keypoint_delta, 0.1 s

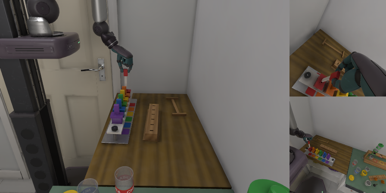R -100 282 942, -2 100 -1, 100 2 -5, 7, tips 15 32 124, 15 64 125, 6 45 63, -10 42 56, -22 42 51. Camera 493, 0 42 91, 100 -1 0

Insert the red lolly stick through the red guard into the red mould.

R495505501513500496498499496t501515495i502485495m500500500r500499500l501499500
